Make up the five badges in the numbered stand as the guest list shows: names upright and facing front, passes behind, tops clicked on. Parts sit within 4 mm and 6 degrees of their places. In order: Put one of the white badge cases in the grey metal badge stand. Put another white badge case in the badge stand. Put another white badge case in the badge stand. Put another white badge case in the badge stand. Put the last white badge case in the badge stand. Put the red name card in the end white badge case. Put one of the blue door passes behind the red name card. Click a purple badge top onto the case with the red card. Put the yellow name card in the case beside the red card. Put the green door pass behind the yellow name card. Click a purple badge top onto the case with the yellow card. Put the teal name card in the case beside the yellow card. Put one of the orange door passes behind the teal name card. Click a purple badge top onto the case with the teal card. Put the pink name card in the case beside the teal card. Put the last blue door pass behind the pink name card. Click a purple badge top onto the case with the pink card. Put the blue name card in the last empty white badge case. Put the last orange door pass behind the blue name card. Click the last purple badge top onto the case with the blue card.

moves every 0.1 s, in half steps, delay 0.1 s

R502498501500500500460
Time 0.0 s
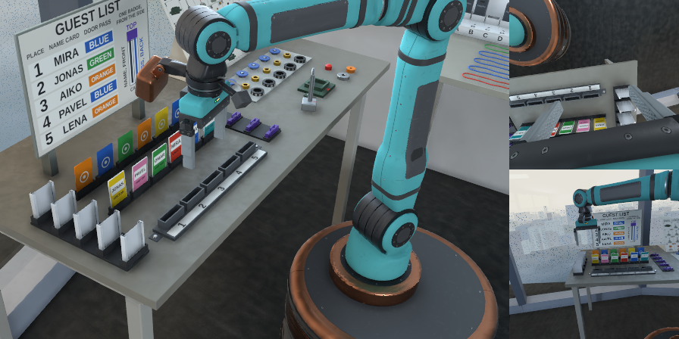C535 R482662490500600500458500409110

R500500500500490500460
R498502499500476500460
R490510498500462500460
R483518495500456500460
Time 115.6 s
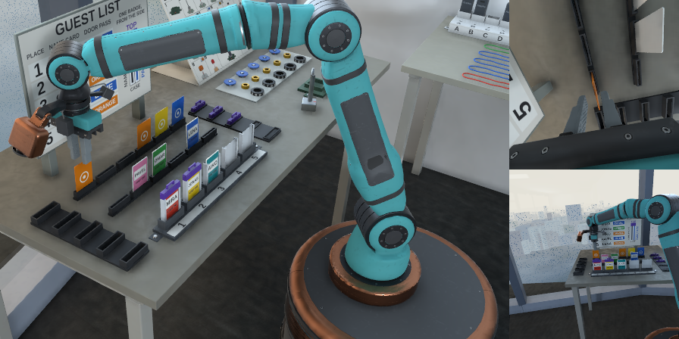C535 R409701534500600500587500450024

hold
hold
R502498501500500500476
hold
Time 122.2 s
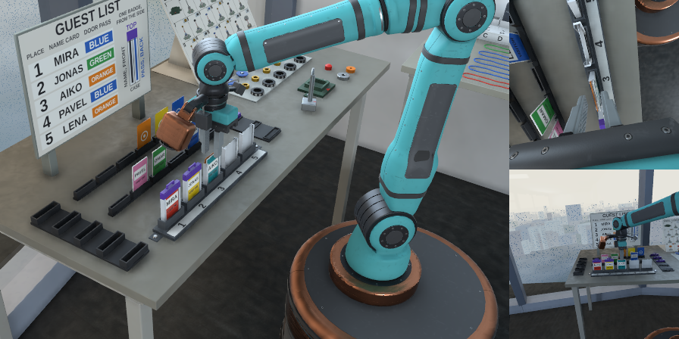C535 R483699545500600500587500450024

R505480509
R508478536
R513484571
R519494606
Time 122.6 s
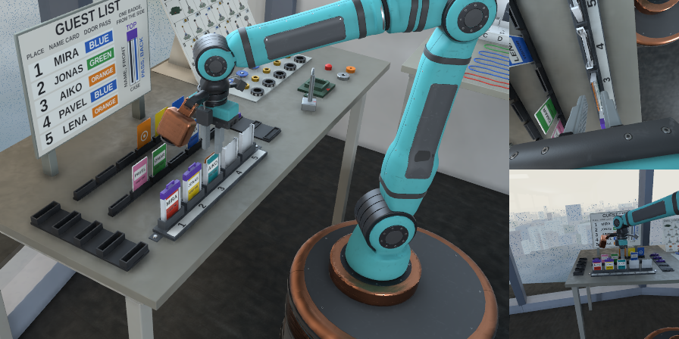C535 R483697549500600500587500450024

R523502632
R527512645
R528520652
R528526652
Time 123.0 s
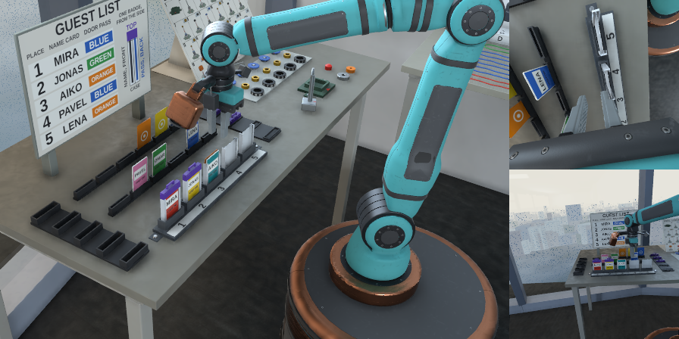C535 R486698570500600499587500450024

R528530652
R528534652
R528536652
R528538652
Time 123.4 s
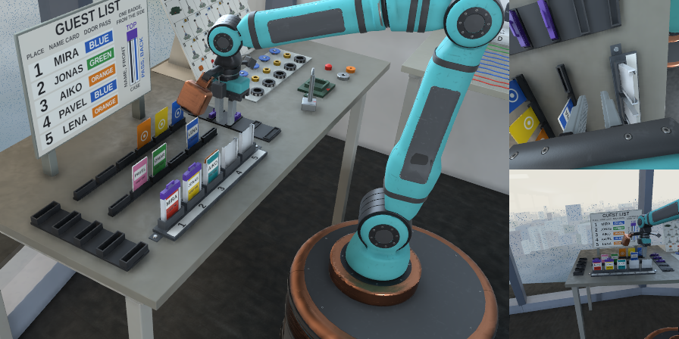C535 R490703594500600499587500450024

R529538650
R525538644
R524536630
R519532602
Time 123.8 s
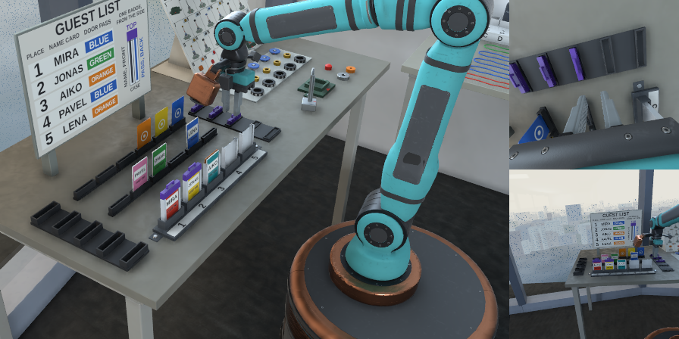C535 R493709616500600499587500450024

R514528569
R509518539
hold
hold
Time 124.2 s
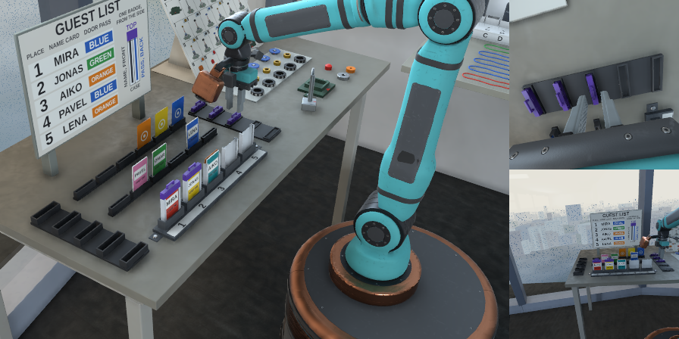C535 R495713625500600500587500450024

hold
hold
R500506500
R501514498
R501528498
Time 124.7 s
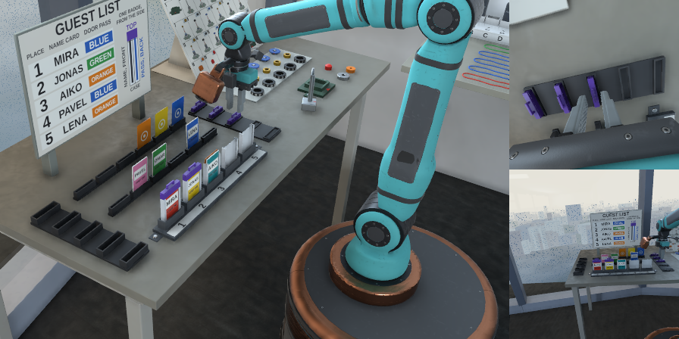C535 R495714625500600500587500450024

R503538499
R502538501
R502530501
hold
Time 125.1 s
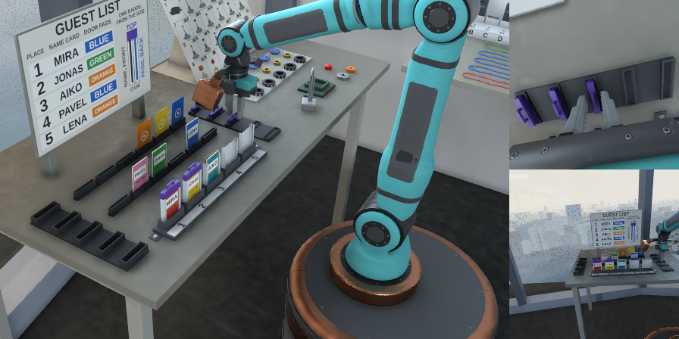C535 R495720625500600500587500450024

R501506498
hold
R501500498500500500476
hold
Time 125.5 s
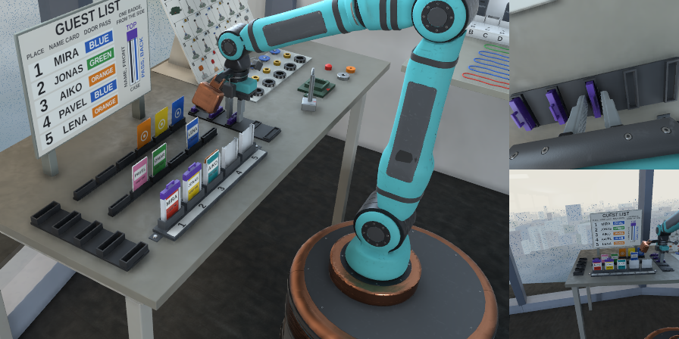C535 R495721625500600500587500450015

hold
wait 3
R502486501
R501472498
R501454494
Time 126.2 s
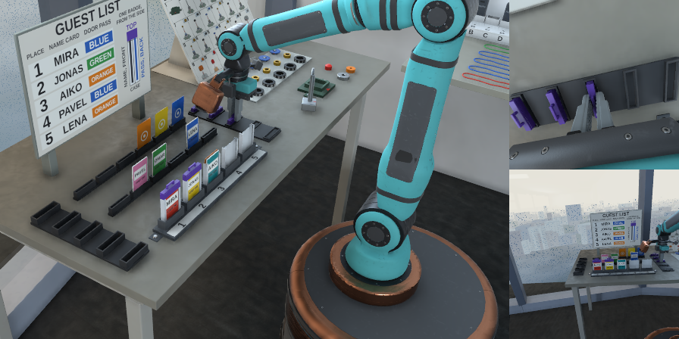C535 R495720625500600500587500450009

R499442482
R495438452
R488442416
R483448384
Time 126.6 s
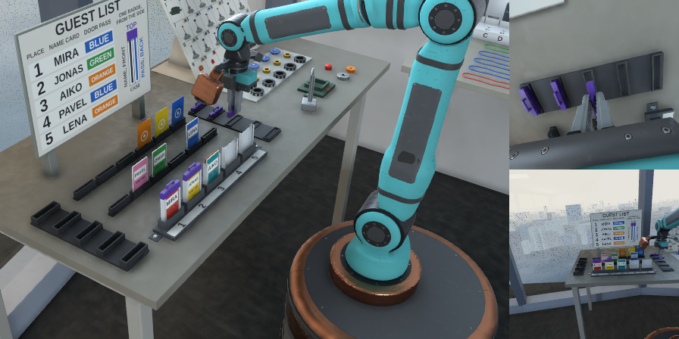C535 R494711620500600500587500450009

R480454365
R480456356
R479458353
R479460352
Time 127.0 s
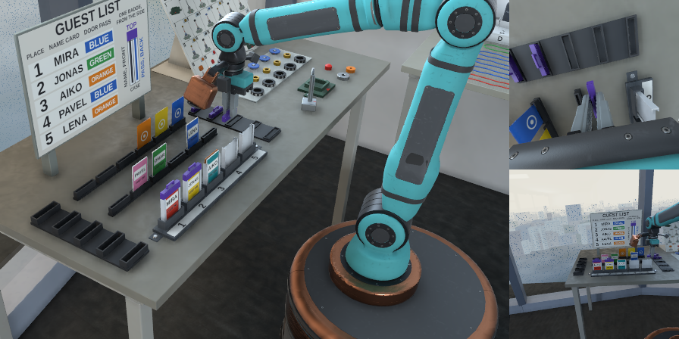C535 R491704599500600501587500450009

R479462352
R479462352
R479462352
R478464351
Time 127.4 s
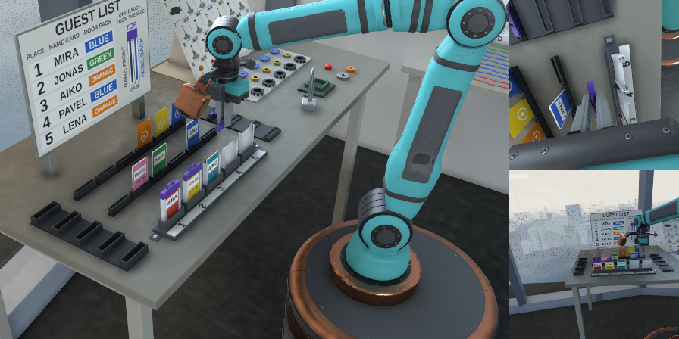C535 R488699576500600501587500450009

R479468352
R480478356
R482486370
R487500399
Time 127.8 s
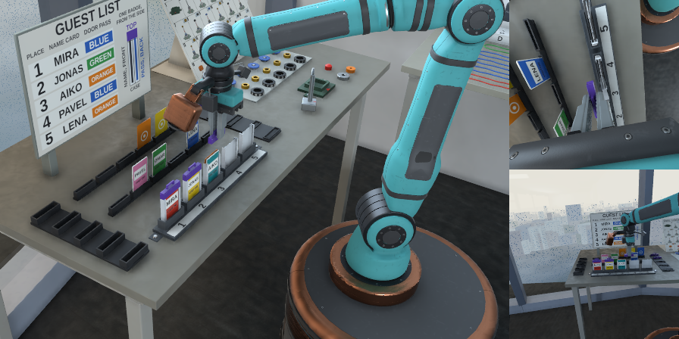C535 R484695554500600501587500450009

R492508433
R496510463
hold
hold
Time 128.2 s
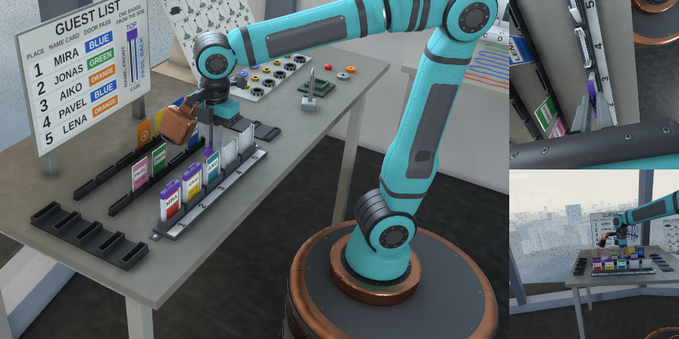C535 R483696545500600500587500450009

hold
hold
R502502501
R502508501
R502512501
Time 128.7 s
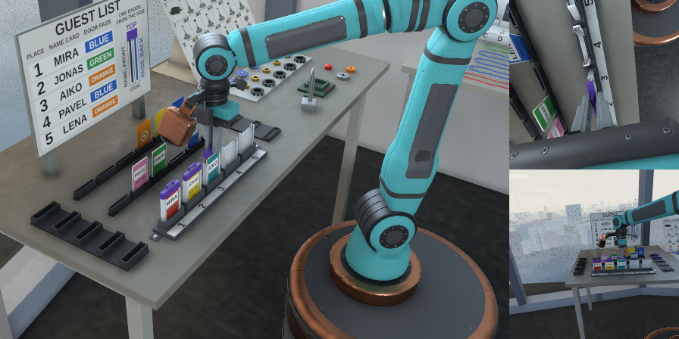C535 R483697545500600500587500450009

R500514500
R502516501
R503518499
R503520499
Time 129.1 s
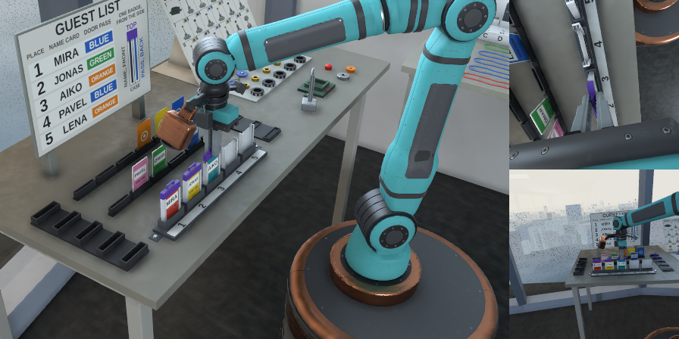C535 R483699545500600500587500450009

R503524499
R502522501
R502526501
R502526501500500500500
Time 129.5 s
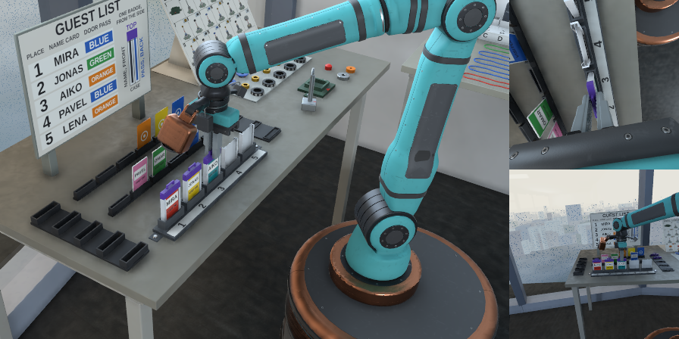C535 R483701545500600500587500450009

hold
R502516501
R502504501
R502488501
R503476499
R503474499
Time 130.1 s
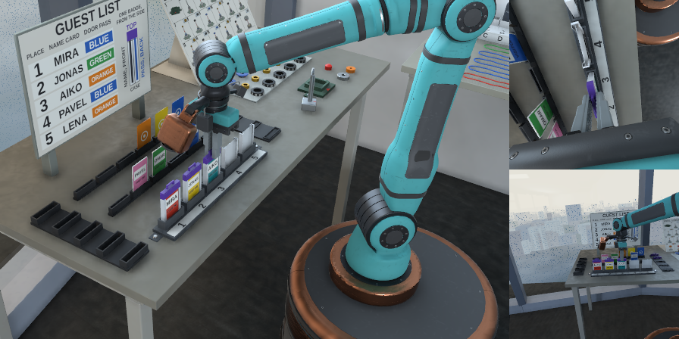C535 R483700545500600500587500450009

R503476499
hold
R502494501
hold
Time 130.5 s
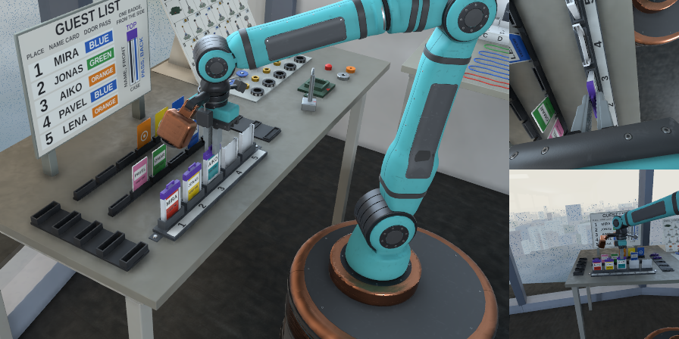C535 R483697545500600500587500450009

hold
R502506501
R502516501
R502518501
R503514499
hold
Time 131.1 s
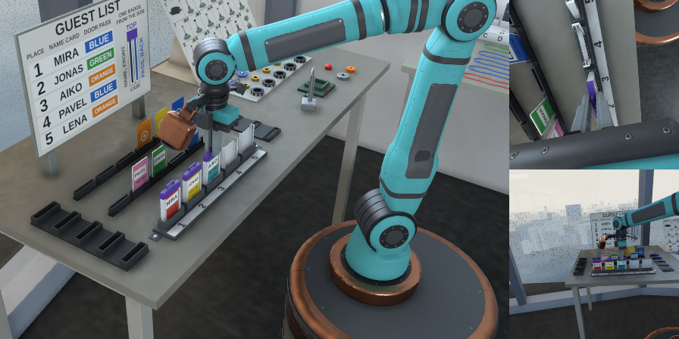C535 R483700545500600500587500450009

R503502499
hold
hold
R502498501500500500515
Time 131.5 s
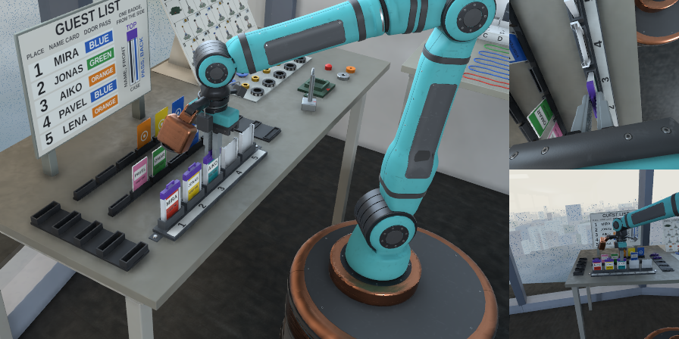C535 R483700545500600500587500450009

hold
hold
hold
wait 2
R502474501
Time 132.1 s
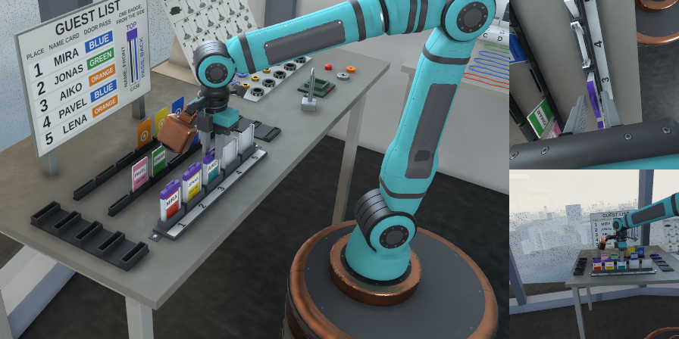C535 R483700545500600500587500450024

R500454500
R488442497
R470450494
R438468488
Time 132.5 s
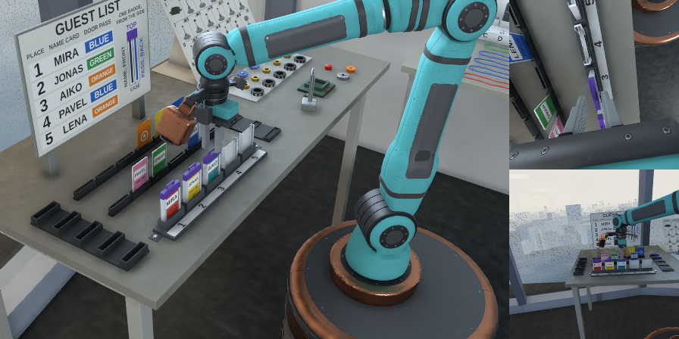C535 R482694545500600500587500450024

R411488485
R389504480
R379512478
R374516478
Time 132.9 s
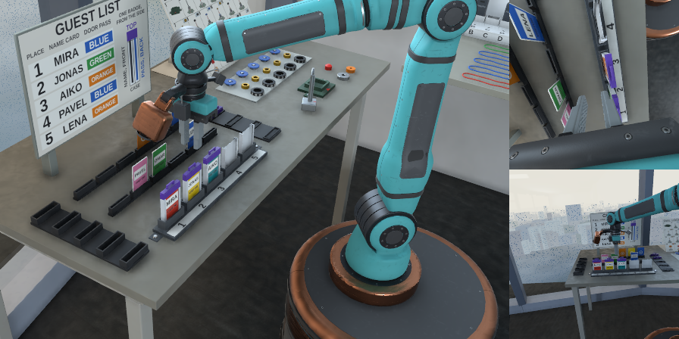C535 R466693542500600500587500450024

R374518478
R384518480
R399518482
R427516488
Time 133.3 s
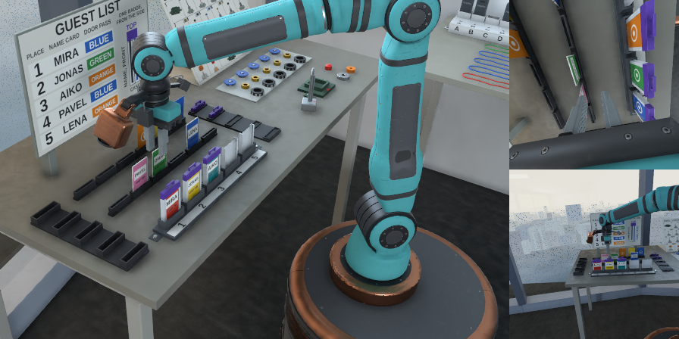C535 R447696538501600500587500450024

R453516493
R476510496
hold
hold
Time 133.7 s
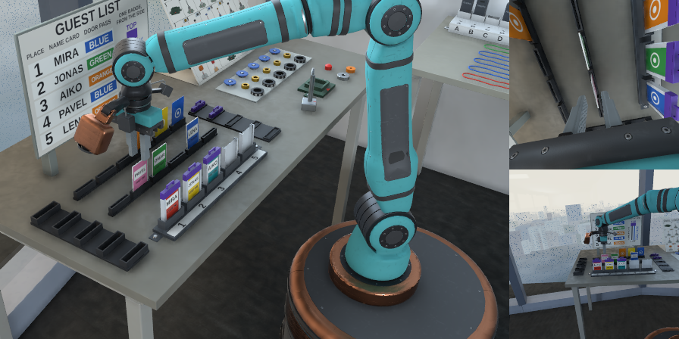C535 R441698537500600500587500450024

hold
hold
R502508501
R504518502
R504526502
